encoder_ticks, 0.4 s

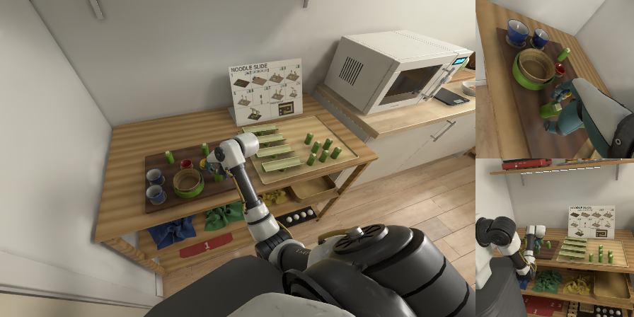R joints 17 3 108 21 -91 -25, 496 -189 861, -1 0 -100, 86 52 0, 51, tips 15 14 125, 24 80 125, 6 79 125, -10 41 62, -22 39 55. Torso joints 352. Base. Head -29 47. Camera 77 -41 1451, 57 -33 -75, -48 -88 1
2240,2081,3282,2284,1018,1767,51,15,14,125,24,80,125,6,79,125,-10,41,62,-22,39,55,352,0,0,2048,1722,2582

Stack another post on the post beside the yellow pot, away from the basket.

2245,2080,3286,2284,1010,1769,50,15,14,125,23,79,125,6,80,125,-10,40,66,-21,39,59,352,0,0,2048,1723,2582
